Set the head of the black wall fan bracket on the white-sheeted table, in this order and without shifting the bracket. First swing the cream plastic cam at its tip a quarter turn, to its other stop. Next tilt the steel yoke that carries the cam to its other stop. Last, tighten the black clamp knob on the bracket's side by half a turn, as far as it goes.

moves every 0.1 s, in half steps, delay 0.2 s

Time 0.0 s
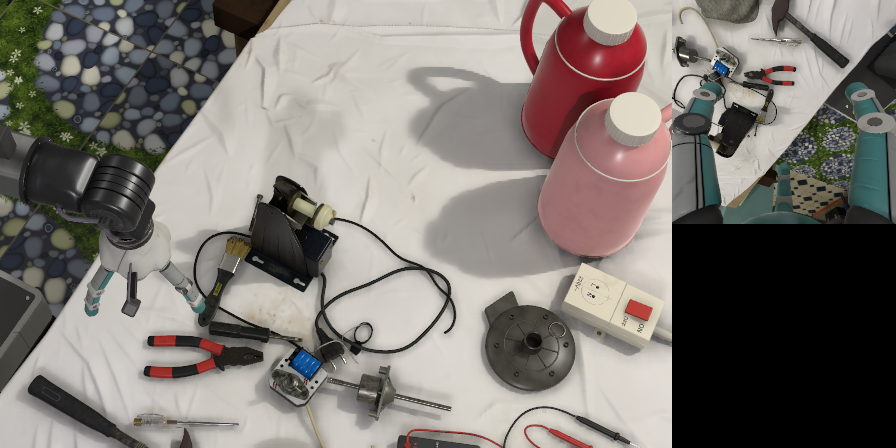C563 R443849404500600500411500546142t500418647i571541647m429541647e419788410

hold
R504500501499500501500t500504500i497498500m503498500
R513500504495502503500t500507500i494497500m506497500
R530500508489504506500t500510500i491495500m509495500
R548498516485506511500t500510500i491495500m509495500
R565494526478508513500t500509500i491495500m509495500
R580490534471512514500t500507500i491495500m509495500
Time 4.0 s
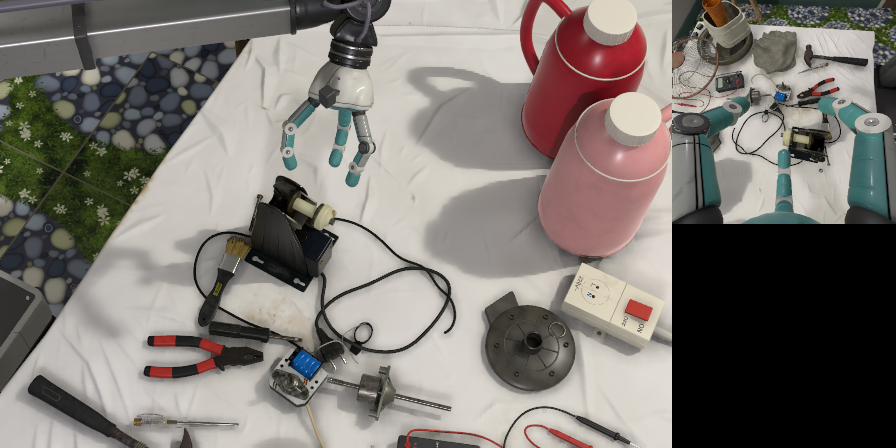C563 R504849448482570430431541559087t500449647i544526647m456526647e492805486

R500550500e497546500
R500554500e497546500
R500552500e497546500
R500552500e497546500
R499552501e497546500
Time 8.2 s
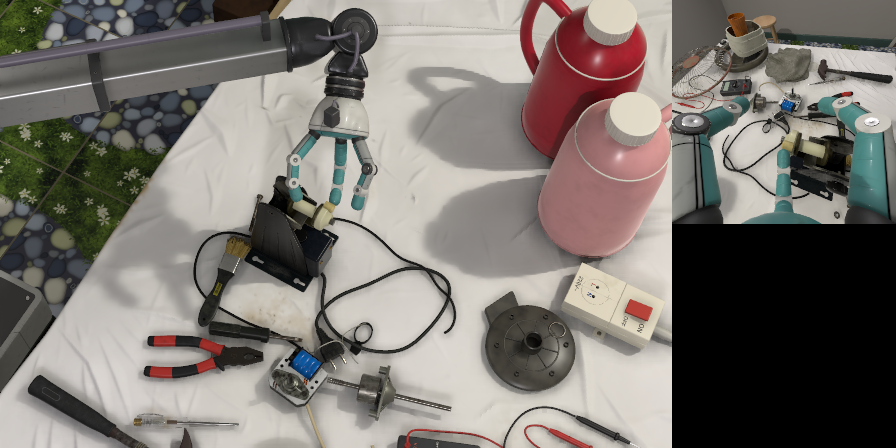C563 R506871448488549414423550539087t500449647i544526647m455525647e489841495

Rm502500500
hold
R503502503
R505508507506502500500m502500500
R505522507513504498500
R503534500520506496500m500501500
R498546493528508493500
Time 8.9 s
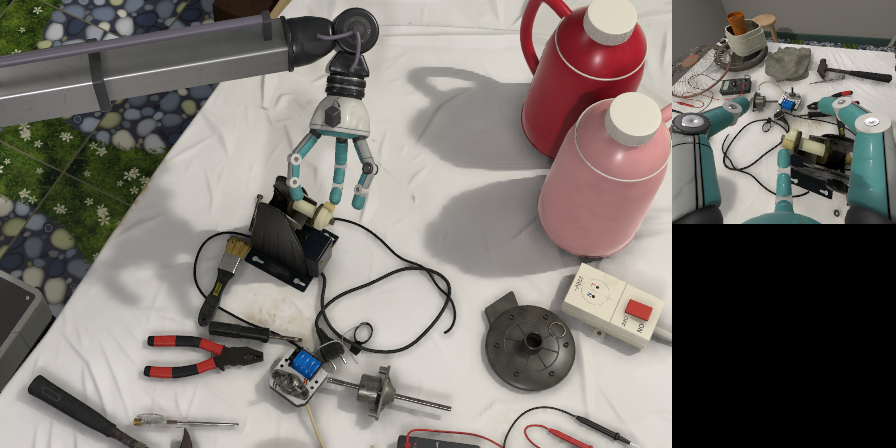C563 R506872448488551415423549541086t500449647i544526647m456525647e490841495

R492552485531512490500m499500500
R484546475529514489500m499500500
R480536469522516487500
R483520474514512491500
R489508482505508494500
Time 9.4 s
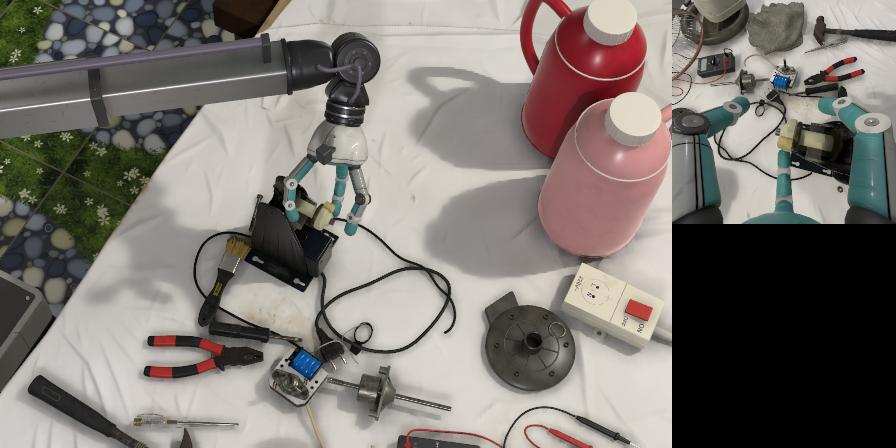C563 R504884445485570430432544559086t500449647i544526647m456526647e490841485

R494502492
R497500497
hold
hold
R500500500
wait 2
R499496501497500500500
R500494503496500502500
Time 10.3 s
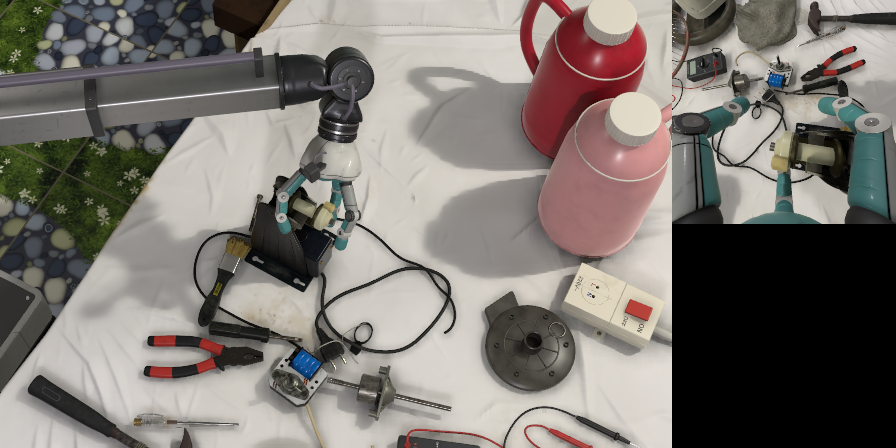C563 R502886442484573434437544564086t500449647i544526647m456526647e488841479

R499488504492502500500
R499484507487504499500
R495480509484508494500
R492478509481514488500
R486476512479518481500
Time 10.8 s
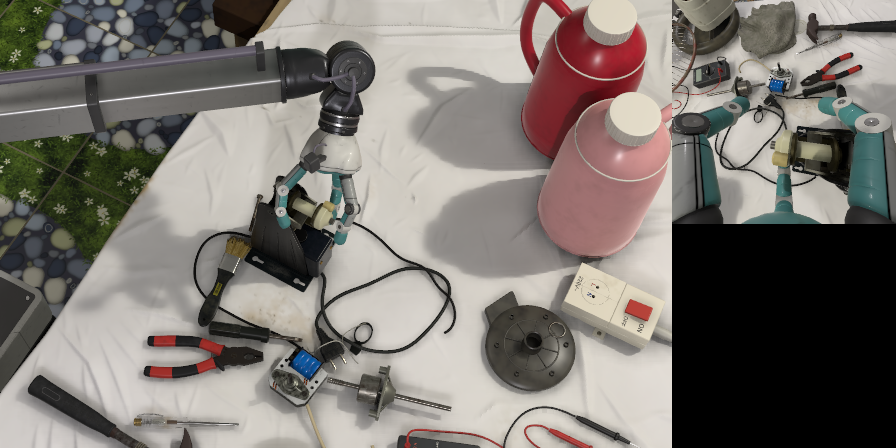C563 R502883443483569429438548562087t500449647i544526647m455526647e488841481

R484476515480518477500
R480476517482514473500
R478480515482514473500m502499500
R477484514484514473500
R475486516489512471500
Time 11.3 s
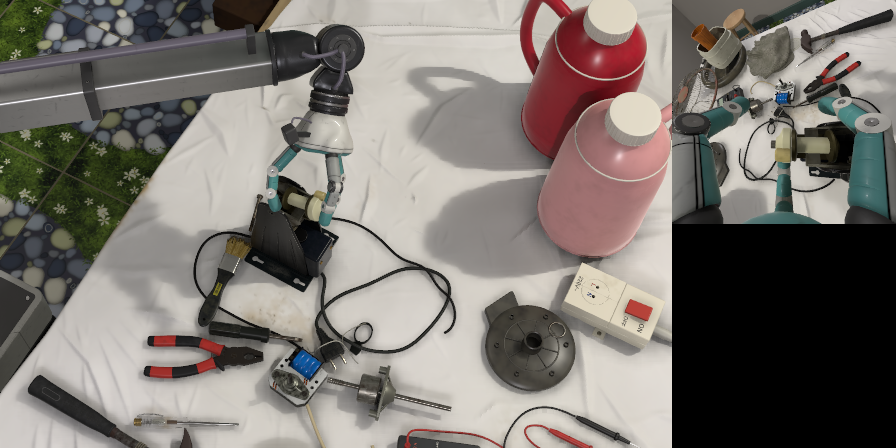C563 R498877446485559421458569559088t500449647i544526647m454526647e484841489

R474486517488514468500
R475490516490516467500m503498500
R478498515493518466500
R478498515497520468500
R481502515498520469500
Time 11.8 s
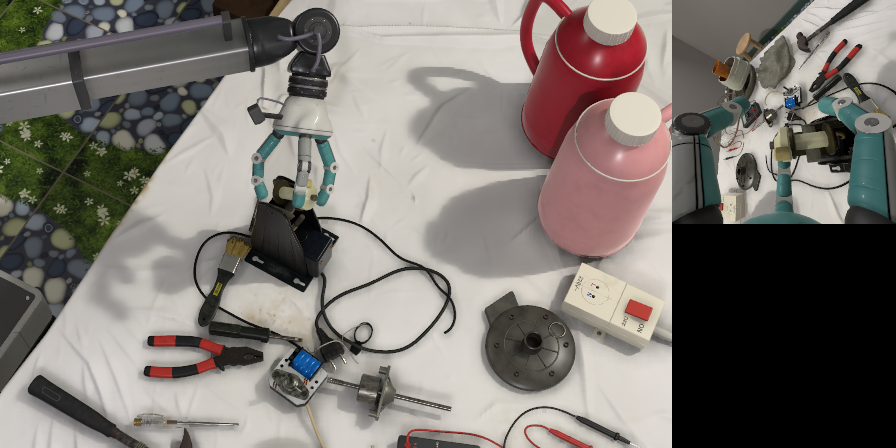C563 R492874450489553416488583554087t500449647i544526647m455526647e475841495

R485504514498520469500
R487506515498522469500
R488508516498524469500m502499499
R491508516500526470500
R494508516501526472500m502500499
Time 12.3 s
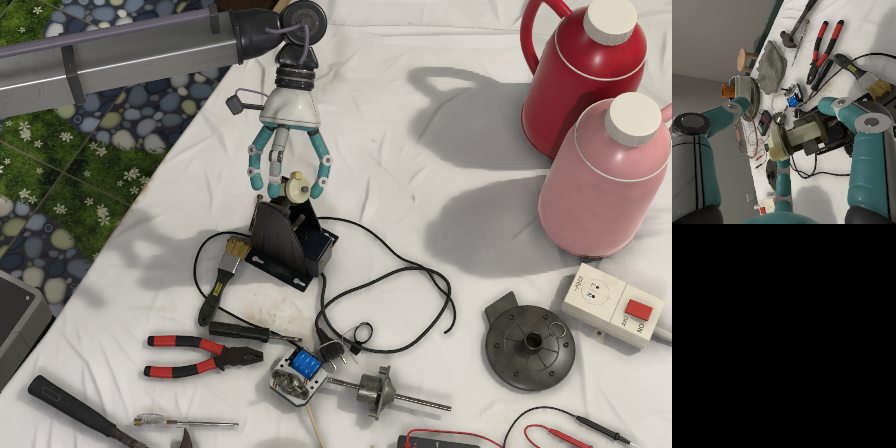C563 R488874454489555417523582552086t500449647i544526647m455525647e471840498

R497508516501528472500
R498508517500528473500m501500500
R498510517500528473500
R498512514500526473500
R499512513501526472500m501500501
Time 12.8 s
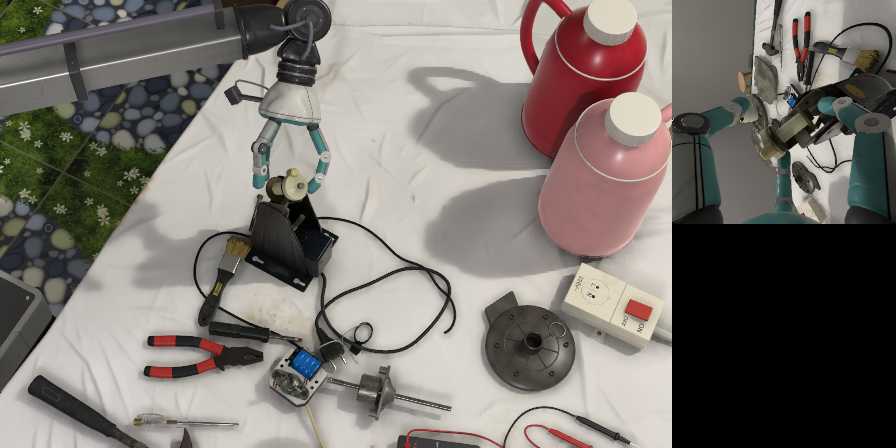C563 R486877459483559421558571541086t500449647i544526647m456526646e473840500

R503512511501526472500
R506510508501524472500m501500501
R507512504500524470500
R507510498500522470500
R507508493499518475500
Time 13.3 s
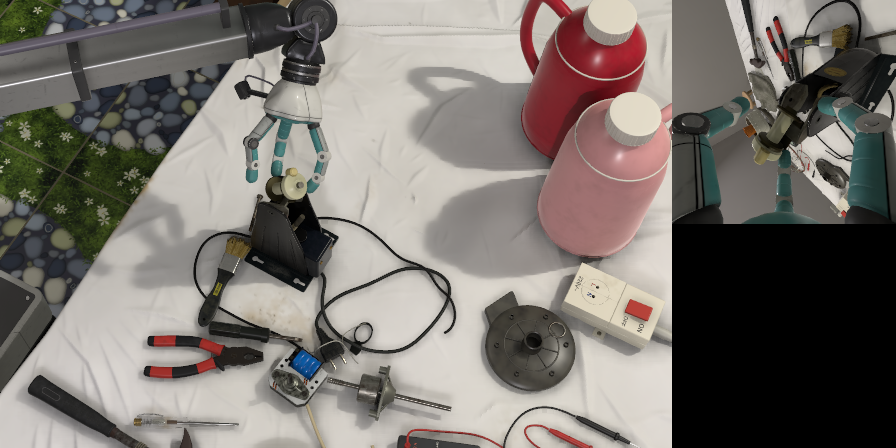C563 R487880461482564425580554527087t500449647i544526647m456526647e474840501

R501506493499508477500m500499500
R497502497499498480500
R496500499498494487500
R497500500498496493500m499498500
R499500499m499498499
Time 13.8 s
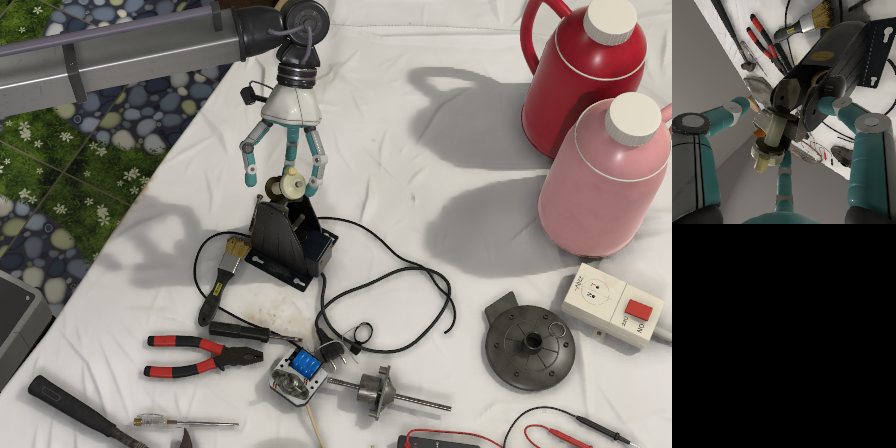C563 R488881460490566426592535519086t500449647i544526647m456527647e470841499

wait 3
Rm498498500
hold
hold
R500502500501500501500
R501506499504502501500
R500510497506504500500
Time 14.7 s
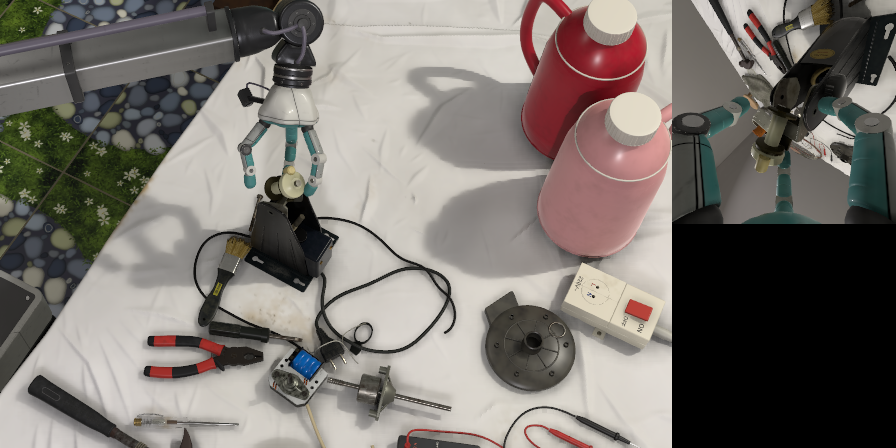C563 R488881460491566426592534520087t500449647i544526647m455526646e469841499

R498512496507506495500
R497508497505504491500m501501500
R496504499501500490500
R496502499498496493500i503502501
R496500499498496496500
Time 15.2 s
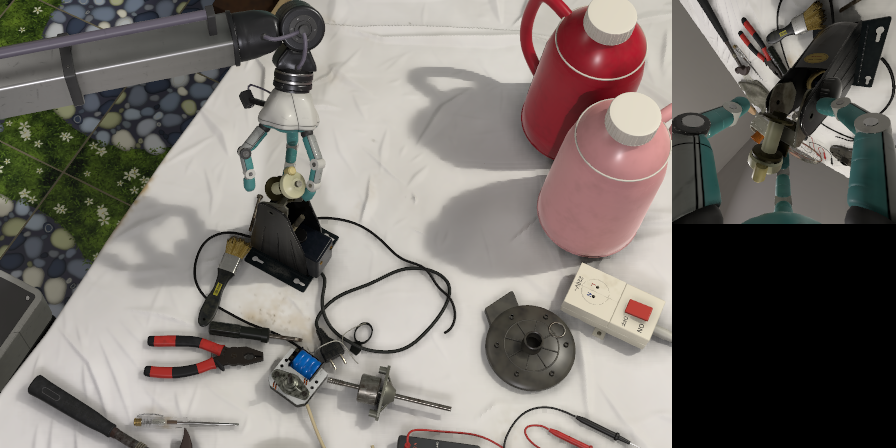C563 R487883460491570429593531519085t500449647i542524646m454525646e469840497

R497500500500496500500i505503501
R497498500500494506500i507503501
R496498502i509503501m501500501
R496500502500496506500i510503501
R497502503502496507500i510503500m501500500
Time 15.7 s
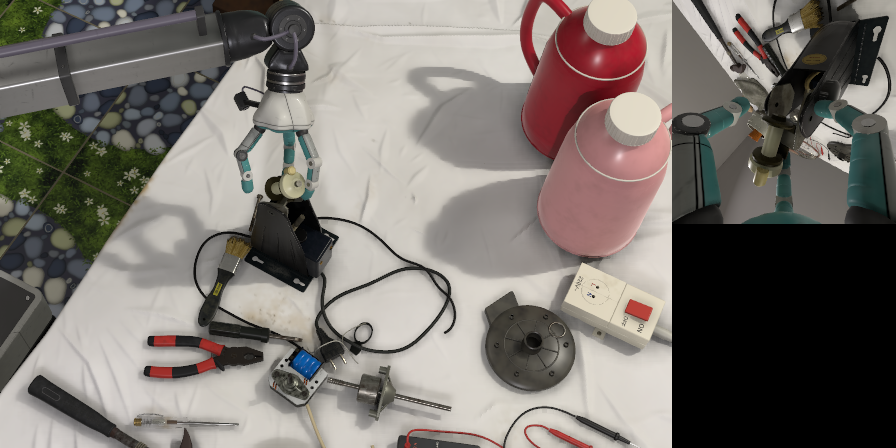C563 R487884460495570429593529523084t500449647i539525646m455526646e466841497

R499502501502496510500i511503500m501499500
R499502501502498510500i512504500
R500502500502498510500i513505500
R501500501499498510500i512507500
R504496501496496510500i510508500
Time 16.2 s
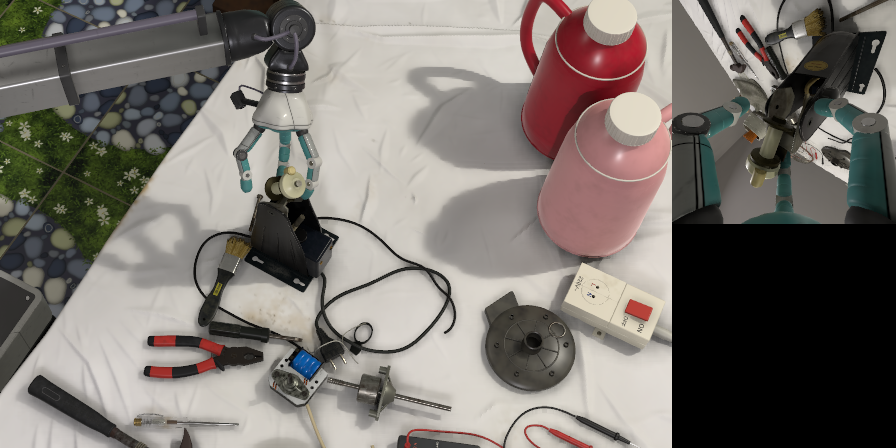C563 R486884461493572431590534526084t500449647i541523646m455526647e467841497

R506490503494494513500
R509482502491494513500i500504500
R511480502489496512500i493498500
R510482501490500508500i492497500
R507490501493500505500
